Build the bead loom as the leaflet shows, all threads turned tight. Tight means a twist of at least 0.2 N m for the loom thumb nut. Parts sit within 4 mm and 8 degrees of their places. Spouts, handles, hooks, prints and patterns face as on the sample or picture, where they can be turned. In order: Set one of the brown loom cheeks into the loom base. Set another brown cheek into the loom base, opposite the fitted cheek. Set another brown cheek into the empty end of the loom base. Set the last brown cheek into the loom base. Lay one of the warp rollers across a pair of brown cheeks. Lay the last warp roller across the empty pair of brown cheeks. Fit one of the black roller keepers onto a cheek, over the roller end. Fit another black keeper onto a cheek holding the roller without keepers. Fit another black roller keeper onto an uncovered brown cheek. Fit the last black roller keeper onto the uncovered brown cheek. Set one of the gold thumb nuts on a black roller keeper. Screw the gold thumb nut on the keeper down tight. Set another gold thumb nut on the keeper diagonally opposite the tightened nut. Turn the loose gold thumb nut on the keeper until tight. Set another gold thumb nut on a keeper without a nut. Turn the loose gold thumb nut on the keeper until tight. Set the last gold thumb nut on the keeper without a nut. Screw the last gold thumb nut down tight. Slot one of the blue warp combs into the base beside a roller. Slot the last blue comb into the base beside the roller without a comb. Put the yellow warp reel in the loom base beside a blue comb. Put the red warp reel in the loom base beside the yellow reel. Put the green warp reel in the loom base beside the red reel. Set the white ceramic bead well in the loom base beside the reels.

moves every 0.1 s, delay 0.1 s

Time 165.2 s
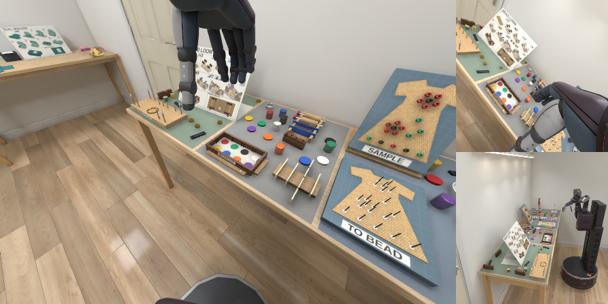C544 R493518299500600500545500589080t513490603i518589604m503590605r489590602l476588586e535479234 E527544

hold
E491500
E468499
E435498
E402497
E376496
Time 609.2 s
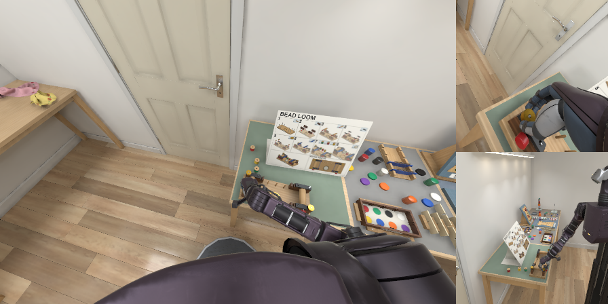C555 R517664310500600500488500599018t514524604i520555605m506556605r491536547l482535543e578614251 E492555

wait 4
R499500500500500500500
hold
Rt499519493m499489495
hold
R499500500500500500500
hold
hold
hold
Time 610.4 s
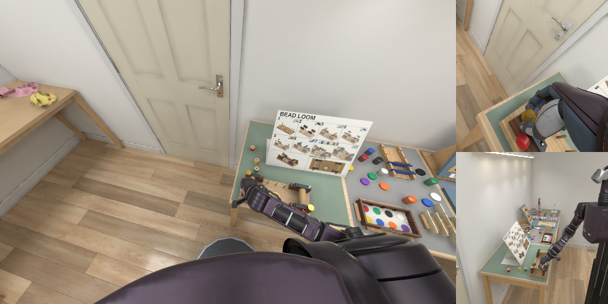C555 R517664310499600501489499599018t513524604i520554605m505555605r491536547l482535543e578614250 E492555

R501500500499493499500t500513496i499494498m500492497
R501500500499484499500t500504499i500498499m500498499
R501500499500467499500t500499500i500501500m500501500
R500500499500451499500t499497500i500503500m500504500
R500500499499441499500t499496500i500504500m500504500
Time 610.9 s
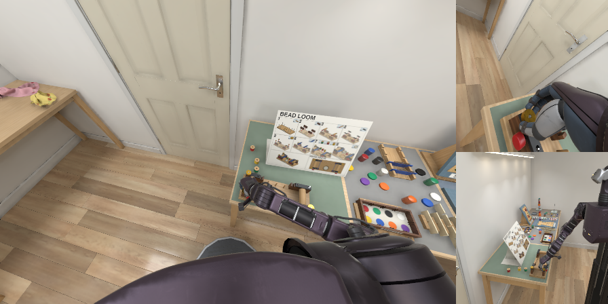C555 R517664310500600500450500587022t514522604i520556605m505557605r491536547l482535543e586606258 E492555

R500500499499440500500m500503500
R500499500499445501500t499497500i500501500
R500499501499451501500i500501500r500498502l500499501
R501499501500454500500r500498505l501498504e492469544
R501499501500455500500i500502501r500499504l501497504
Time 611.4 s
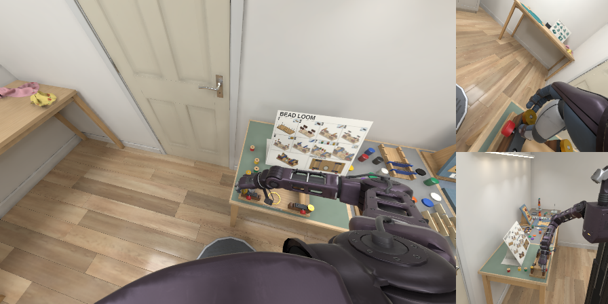C555 R517664310501600500401501513029t513518604i520559605m505560605r491534549l482534544e590587281 E492555

R500499501500454500500l501499505
R498499500499449501500r500500502
R498499499499444501500
R498498500499441501500r500500502l500500502e463502529
R499499500500440500500e459496532
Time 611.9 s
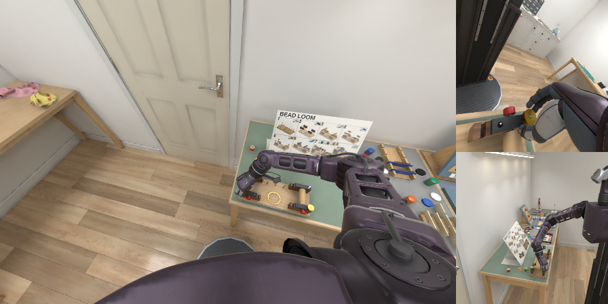C555 R517664310500600500421500439030t513518604i520561606m505560605r491534553l482533549e581587291 E492555

R500499500500456499500r500500502
R500499500500478499500
hold
Rr500500501
hold
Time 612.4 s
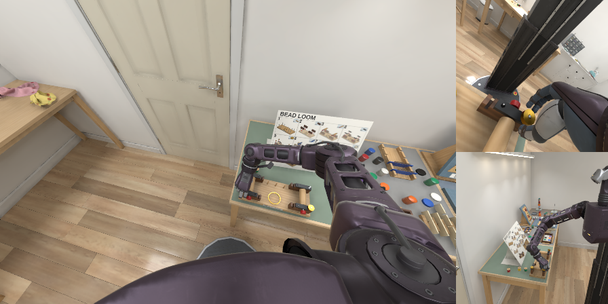C555 R517664310500600500460500408030t513518604i520561606m505560605r491534555l482533550e569586300 E492555

Rt500504500i500494500m501495500
R498500499500502500500
R499500499500504500500t500504500i500494500m500495500
R500500499501508500500t500504500i500496500m500496500
R500500499501513500500t500507499i499496499m500496499
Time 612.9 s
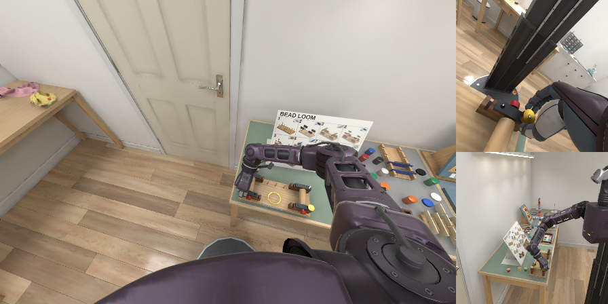C555 R517664310500600500455500411021t513521604i520555606m505556606r491534555l482533550e570586299 E492555

R500500499500523500500t502519494i498490496m499491496r500500498l500500498e516497492
R499500499500533500500t504528489i498486494m499486493l501500498
R499500500500543500500t504525490i498488495m499488494r500500497
R499499500500550500500t504525490i498486495m500487494l501500498
R500499500500554500500i498487496m500487495r500500498e531492479
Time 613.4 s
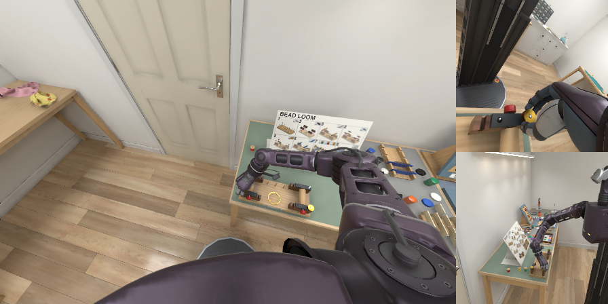C555 R517664310501600500412500452017t512524604i520554605m505555605r491534553l483533548e582585292 E492555

R500500499500553500500t503523491r500500498l500500498
R499500499500549500500t503522492m499488495r500500498l500500498e521502476
R498499498500545501500t503519494i498487496m499489496r500500498e518519463
R499499498500545500500t503517494i498489496r500500498l500501498
R499500499500547500500t503516495i498491497m500492497r500501498
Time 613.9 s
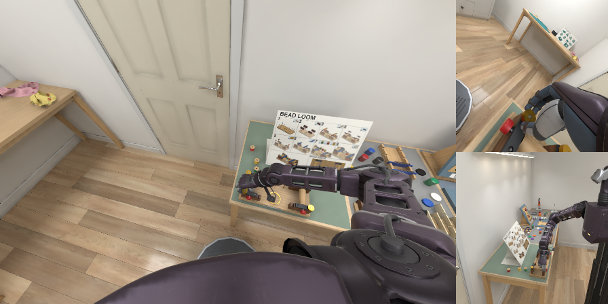C555 R517664310500600499406500533017t511524604i520553605m504555605r492534550l482533545e591589278 E492555

R499500500501550499500t504514496i499493498r500501498l500501498e496540449
R500499500501553499500t503513496
R501499500501547499500r500501499l500501499
R501500500501535499500t503514496i498492498r500501499
R500500500501524499500t503515496i498491497m500491497
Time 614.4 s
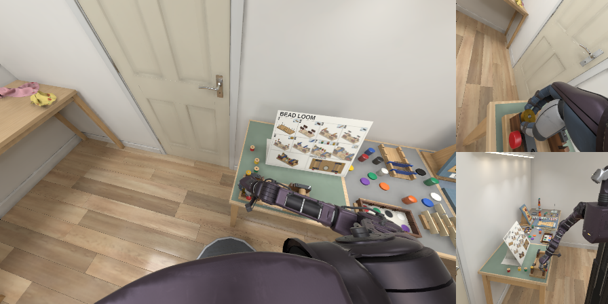C555 R517664310499600499456500590018t513523604i520554606m505555605r492535548l482535543e586607258 E492555

R500499500500519499500i498490497r500501499
R500499500500518499500t501510498i499493498m500494498
R500500499500519499500
R500500499500515500500
Rm500495498
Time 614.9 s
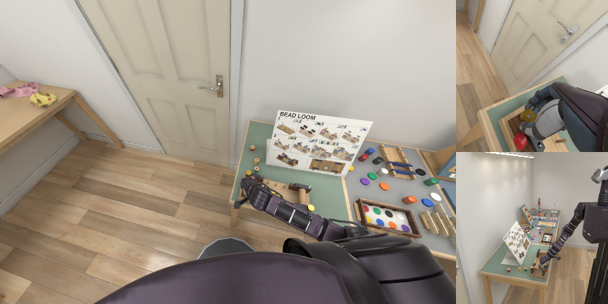C555 R517664310499600500486500599018t513523604i521554606m505554605r492536547l482535543e579613252 E492555

hold
Rt500512496i498492497m500494497
Rt500513496m500493497
R500500499500499499500t500510497i499494498m500495498
R500500499500494499500t500503500i500498500m500498500
R500500499500486500500t500499500i500501500m500501500
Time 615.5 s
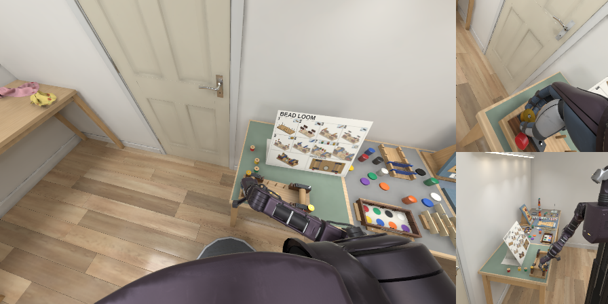C555 R517664310500600500485500599019t513523604i521555605m505555605r492536547l482535543e579613252 E492555

R499500499500470500500t500497500i500503500m500503500
R499500499500455500500t500495500i500505500m500505500
R499500499499447500500t499494500i500506500m500506500r500499504l501498502
R499500500499446500500t499497500m500504500r500499503l501498503
R499499500500449500500i499501500m500501500r500498506l500499505
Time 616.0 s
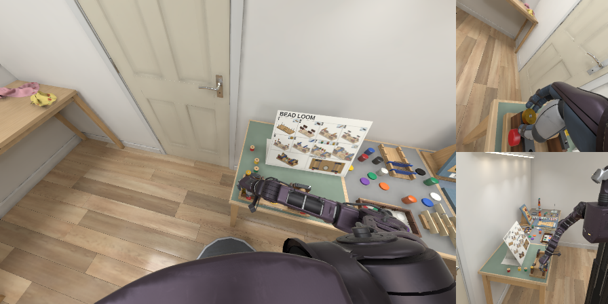C555 R516664310501600499424501565032t513517605i521561606m505561605r492535549l482533545e590599266 E492555

R500499501500451501500t500501500r500499504l500500503
R501499501499454501500t500501500r500500503l500500502
R501499502500455500500r500500502l500500501e488476539
R499498501500461500500r500500502l500500501
R498498500500477501500l500500501
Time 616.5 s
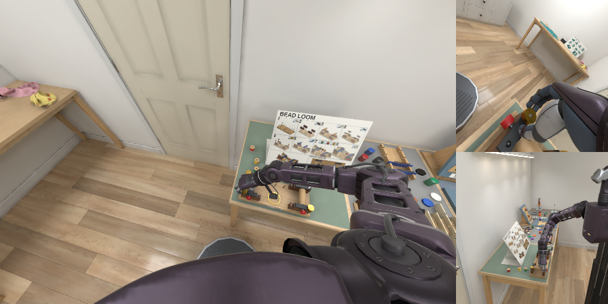C555 R517664310501600500400501492030t513518604i520561606m505561605r492534554l482533548e588585286 E492555

Rl500500501
hold
hold
R499500499500501500500t500503500i500495500m500496500l501500501
R499500500500503500500t500505500i500494500m500495500
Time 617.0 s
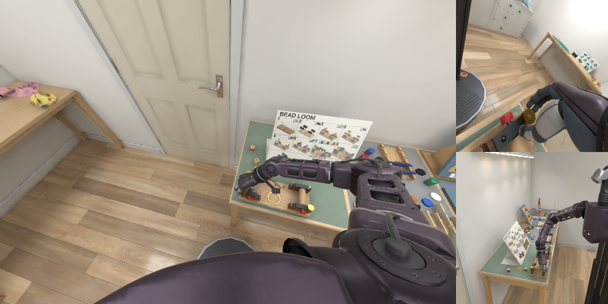C555 R517664310500600500401500485029t513518604i520560606m505560606r492534555l482533550e587586286 E492555

R499500500500507500500i500494500m500494500
R499500499500512500500t500504500i500496500m500495500
R500500499500521499500t500500499m500499499
R500500499500530499500t501512497i499493498m500494498r500500499l500500499
R499500499500538500500t503523492i498488495m500489495r500500497l500500498e511517470
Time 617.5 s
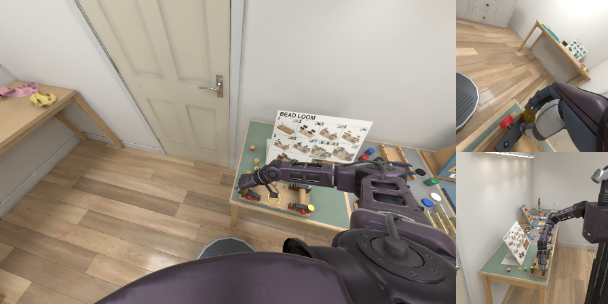C555 R517664310501600500401501513020t512523604i520555606m505556605r492534555l482533550e590586283 E492555

R499499499500543501500t503526490i498485494m500486494
R499499499500548500500i498487495m500488494l500500498
R499499500500553500500t504525491m499487495r500500498l501500498
R499499500501558500500t505523492i498487496r500500498
R500499500501560500500t505522492i498488496m500488495r500500498l500500498
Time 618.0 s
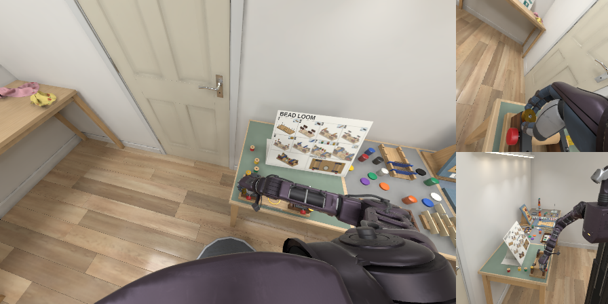C555 R517664310500600499443501582017t512524604i521554605m504555605r492534551l483533547e588603262 E492555

R500499500501551499500t504520493i498489497m501490496r500500498l500500498
R500499500501530499500t503517494i498491497m500491496r500500498
Rt503515496m499492497r500500498l500500498
Rt503511497i498493498m499494497
Rr499501499l500501499
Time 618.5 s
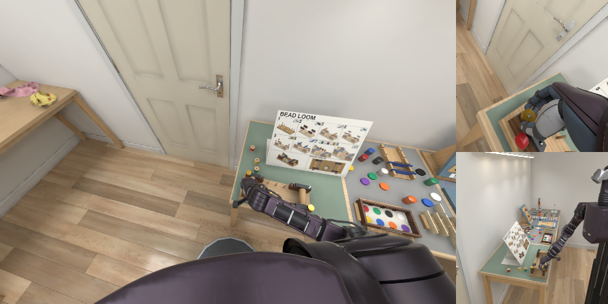C555 R517664310500600500487500599018t513523604i521554605m505555605r492534549l482533544e579613253 E492555

Rt502510497i498494498m500495498r500501499
R500499500500497500500t500504499i499497499m500498499r500501500
R500499500500494500500t499499500i500501500m500501500r500499501l500499501
R500498500499488500500t499497500i501503500m500503500
R499498499499482500500t500495500i501504500m500505500
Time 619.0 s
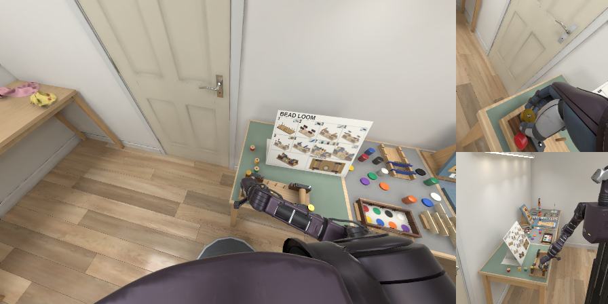C555 R517664310500600500479500598022t513521604i521556606m505556605r492534549l482533544e581611254 E492555

R499499499500467500500t500495500i500506499m500505500r500500502l500500501
R498500499500451500500t500497500i499504500r500499502l500500503
R499500500499443500500t500499500i499502500r500501504l501499503
R499500500499443500500i499500500r500500503
R500499501500448501500l501499502
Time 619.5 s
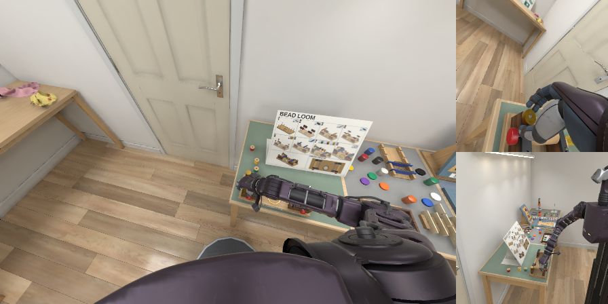C555 R516664309501600499415501553031t513517604i520561605m505561605r492534553l482532547e591595271 E492555

R501499501500453501500m501500500r500500502e496462548
R501499501500456500500l500500501
R500499502500455500500
R499499500499452500500r500500501l500501501
R498498499499462501500
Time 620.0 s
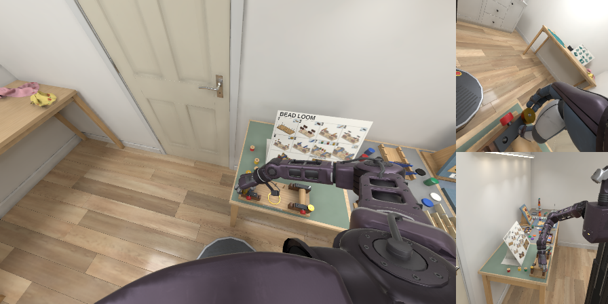C555 R517664310501600500403501477031t513517604i520561605m506561605r492533555l482532549e586585288 E492555

R498498499500480501500
R499499499500494500500
hold
hold
R498500500t500505500i500496500m500495500
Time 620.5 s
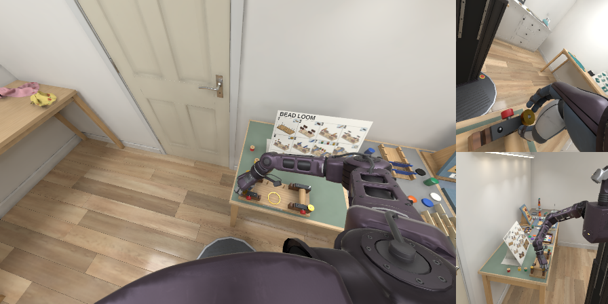C555 R517663310500600500408500460031t513517604i520561605m506561605r492533555l482533550e583585290 E492555

hold
Ri500495500m500495500
Rt500504500i500495500m500495500
Rt500499500i500495500m500499500
Rt499500500i500499500
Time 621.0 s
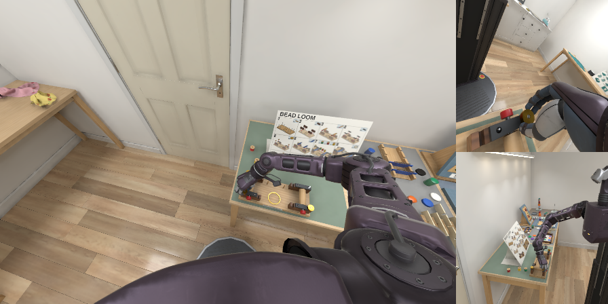C555 R517663310500600500408500460022t513521604i520555606m506556605r492533555l482533550e583585291 E492555

Rt501513496i499495498m499493497r500501499l500500499
Rt502525491i498490496m499488495r500500498l500500498
Rt503527489i498488495m499486494r500500497
Ri498487496l501500498
Rt502526490r500500498l501501498
Ri498486496m500486494r500500498
Rt502527489i498486495r500500498l500500498
Rr500500498l500500498
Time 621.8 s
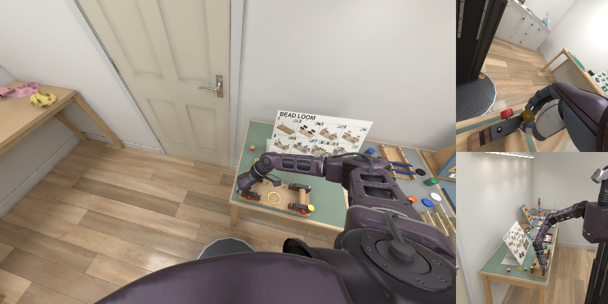C555 R517664310500600500408500460017t513524604i520554605m505554605r492534550l483533546e583585290 E492555

Rt502528488i498486495r500500498
Rt502529488r500501498l500500498
Rt503529487i498485494m499485493l500501499
hold
R499500499500501500500
R499501499500502500500t502529487r499501499l500501499
R499502499500503500500
R499502499500504500500
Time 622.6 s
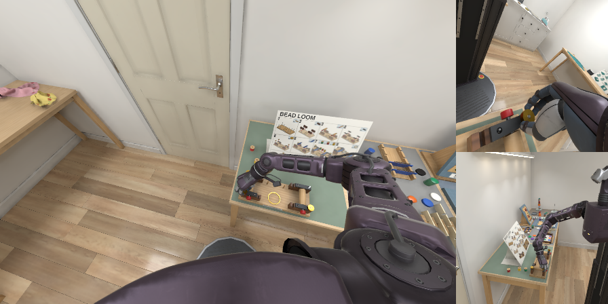C555 R517664310500600499407500462017t513524604i521553605m504554605r492535548l482535543e584585290 E492555

R499503499500506500500
R499503500500507500500
R499503500500513500500
R499503500500522499500e510496494
R499503499500526499500
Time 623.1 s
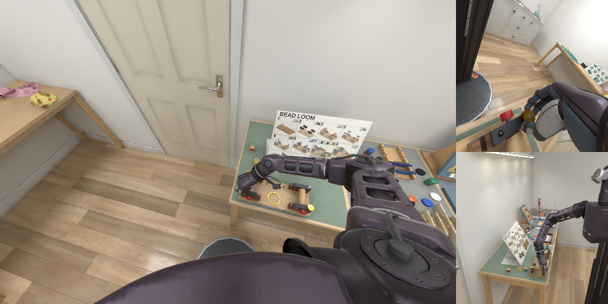C555 R517664310500600499403500477016t511524604i521553604m504554604r491535547l482535543e586585288 E492555

R499503500500522500500
R499503500500519500500t508529487i496487495m501486494r500501499
R499503500500517500500
R499503500500517500500
R499503500500516500500
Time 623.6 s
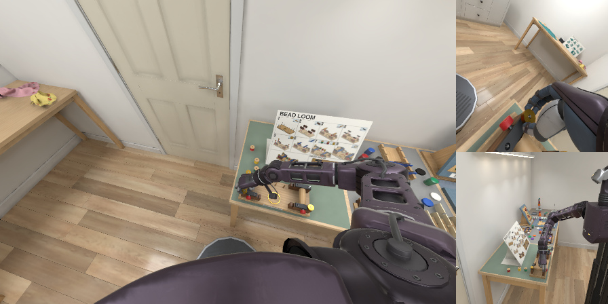C555 R517664310500600500401500512017t509524604i520553604m506554605r491536547l482535543e590584285 E492555

R500503500500517500500
R500503500500517500500t509530487
R500503500500517499500
R500503500500517499500
R500503500500517500500t511530487
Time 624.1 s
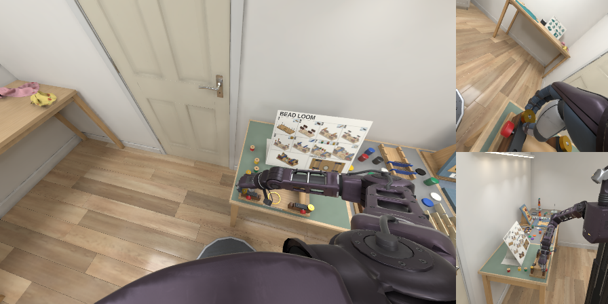C555 R517664310500600500408500539017t509524603i520553604m506554605r491536547l482535543e592590277 E492555

R500503500500517500500
R500503500500517500500
R500503500500517499500
R500503500500516499500
R500503500500513500500t512530487i497486495
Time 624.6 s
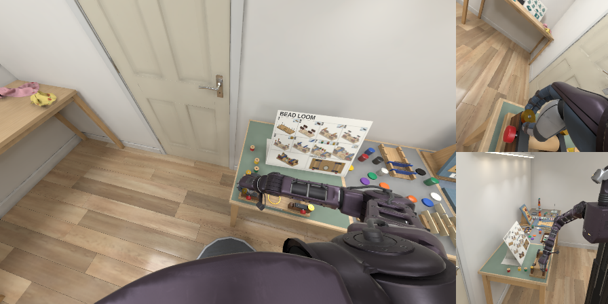C555 R517664310500600500422500563017t510524604i520553604m506554605r491536547l482535543e591596269 E492555

R500503500500510500500
R500503500500507500500
R499503500499505499500
R500503500499504499500
R500503500500504500500
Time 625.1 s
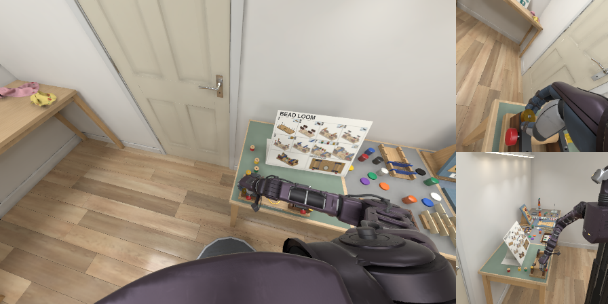C555 R517664310500600499431500573017t512524604i519553605m506554605r491536547l482535543e590598267 E492555

R500503499500504500500
hold
R500503500500502499500
hold
hold
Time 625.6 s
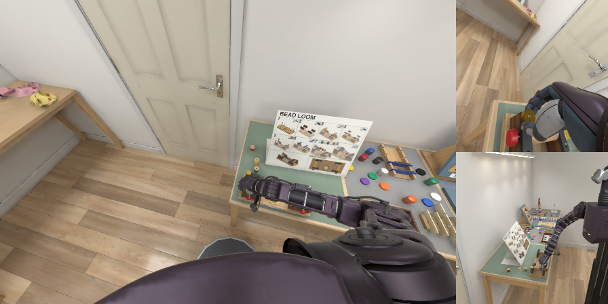C555 R517664310500600500434500575017t512524604i519554605m506554605r491536547l482535543e590599266 E492555

R500503500499505500500
R500502500499508500500
Rt511531486
R500503500500503499500
hold
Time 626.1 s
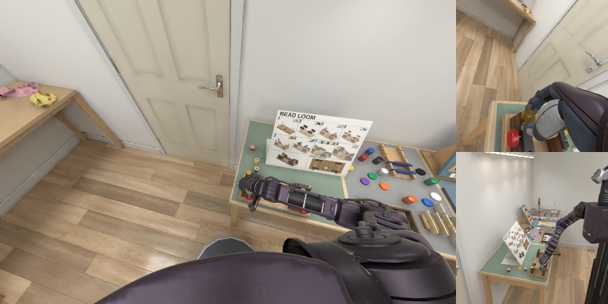C555 R517664310499600499439500579017t512524604i519554605m506554605r491536547l482535543e590601264 E492555

hold
R500501500500495500500t509524491i498488496m498489496
R500500500500489500500t503508498i499496499m499496499
R500500500500487499500t500499500i500501500m501501500
R500499500500489499500t500497500i500503500m501503500
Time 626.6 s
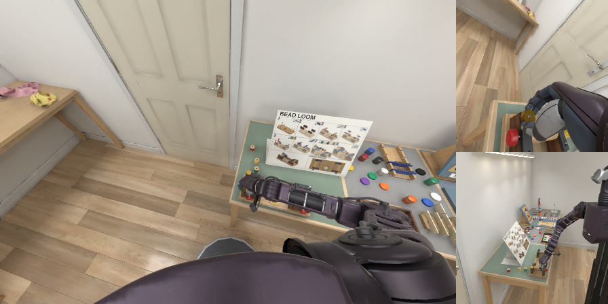C555 R517664310499600500431500573019t512523604i520554605m505555605r491536547l482535543e591598267 E492555

R500499500500493500500t500495500i500505500m501505500
R499498500t500490500i500510500m500510500r500499503l500499503
R499494499500500500500t500492500m500508500
R499488499500501500500t501496500i500504500m499504500r500498506l501498505
R499477500500503500500r500499503l500500503
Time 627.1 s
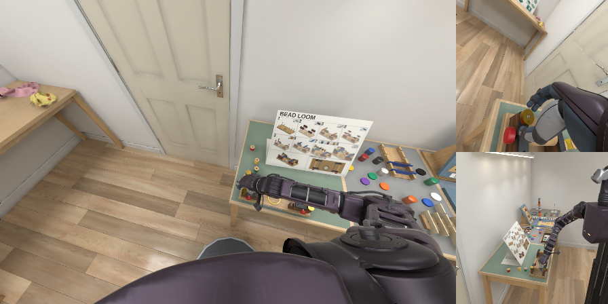C555 R517662310500600500426500567038t512514604i520565605m506565605r492535549l482534545e592596268 E492555

R498466500500505500500l500500502e508487504
R499456500499507500500r500500502l500500501
R499449500499509500500l500500501
R499451499500508500500l500500501
R498456499500507500500r500500502l500500501
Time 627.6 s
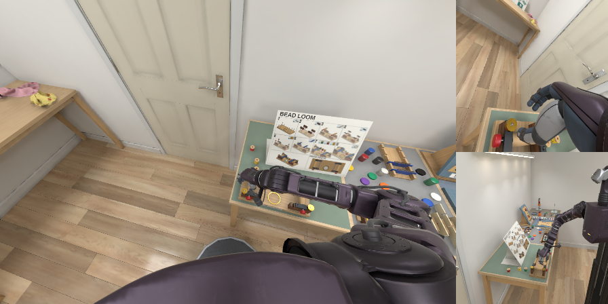C555 R517642310499600499434500575038t513514604i520564605m505565605r492534554l482534548e596589271 E492555

R499467499500505500500
R499479500500504500500
R499490500
hold
hold
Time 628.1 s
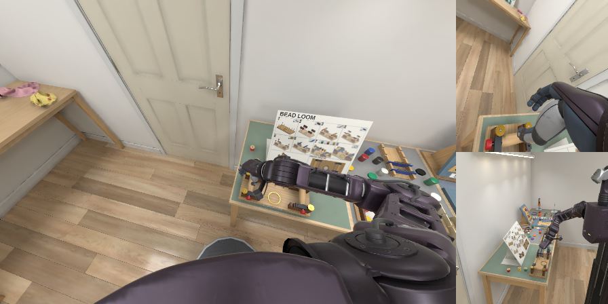C555 R517630310499600500439500579038t513514604i520564605m505565605r492534555l482534549e596587272 E492555

hold
hold
hold
R498500501
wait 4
B500497501
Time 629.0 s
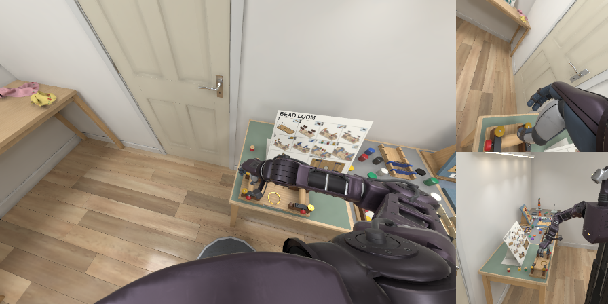C555 R517630310499600500439500579038t513514604i520564605m505565605r492534555l482534549e596587273 E492555

B500491502
B500484503
B500478504
B501471506
B501465507
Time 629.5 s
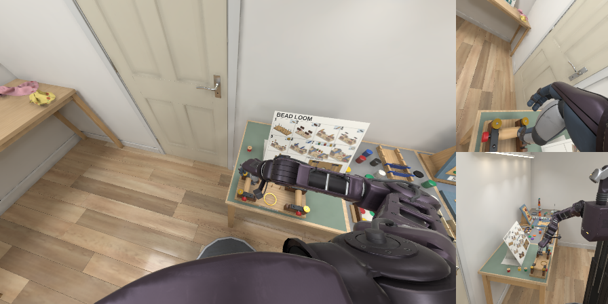C555 R517630310499600500439500579038t513514604i520564605m505565605r492534555l482534549e597587273 E492555

B501461508
B501457509
B501451510
B501447511
B501444512
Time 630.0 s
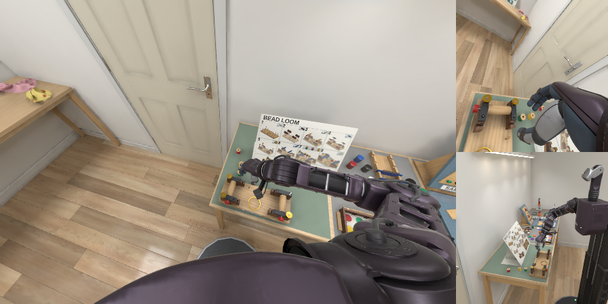C555 R517630310499600500439500579038t513514604i520564605m505565605r492534555l482534549e597587273 E492555

B501443512
B501440512
B501439512
B501438513
B502438513
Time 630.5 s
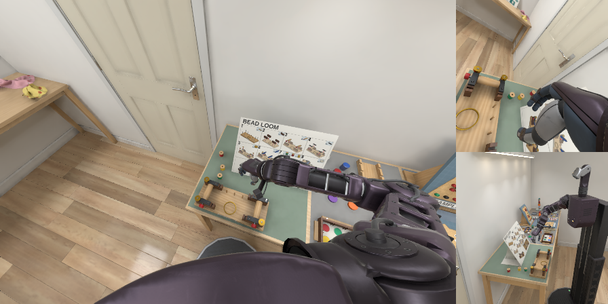C555 R517630310499600500439500579038t513514604i520564605m505565605r492534555l482534549e596587273 E492555

B502439512
B501442512
B501444512
B501446511
B501449510
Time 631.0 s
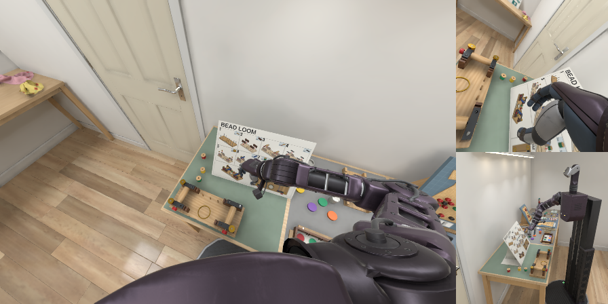C555 R516630310499600500439500579038t513514604i520564605m505565605r492534555l482534549e593587272 E492555

B501453510
B501458509
B501463507
B500469506
B500475505
